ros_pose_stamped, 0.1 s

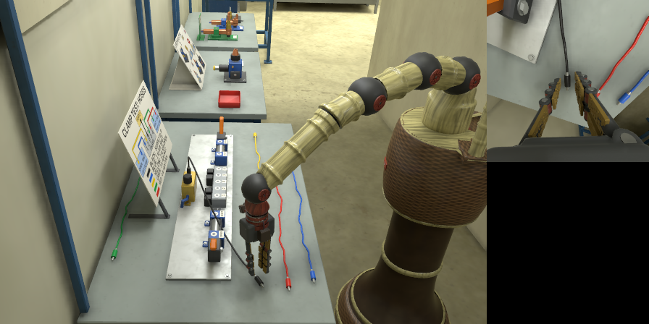R 617 572 906, -6 6 -100, -76 -65 1, 29. Base. Camera 520 1502 1880, 13 -83 -54, -98 -18 3
pose: {position: {x: 0.6171, y: 0.5721, z: 0.9062}, orientation: {x: -0.906, y: 0.421, z: 0.042, w: 0.016}}
gripper: {position: 0.0295}
base: {forward: 0.0000, left: 0.0000, turn_left: 0.000}

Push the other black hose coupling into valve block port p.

pose: {position: {x: 0.6161, y: 0.5739, z: 0.8945}, orientation: {x: -0.903, y: 0.427, z: 0.042, w: 0.017}}
